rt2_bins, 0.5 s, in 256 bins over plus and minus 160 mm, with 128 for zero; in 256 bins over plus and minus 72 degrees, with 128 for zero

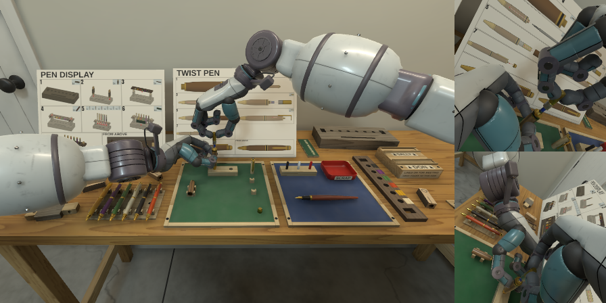R 813 38 124, 3 6 -100, 9 99 6, 0, tips 24 45 132, 28 70 135, 9 55 79. L 809 33 55, 8 -91 -40, -99 -13 10, 0, tips 24 -42 133, 28 -71 136, 9 -56 79. Base. Head 0 32. Camera 269 0 421, 84 0 -54, 0 -100 0

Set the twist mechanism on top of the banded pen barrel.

0 128 128 125 128 128 128 255 128 128 128 128 128 128 128 128 128 128 128 128 128 128 128 255 128 128 128 128 128 128 128 128 128 128 128 128 128 128
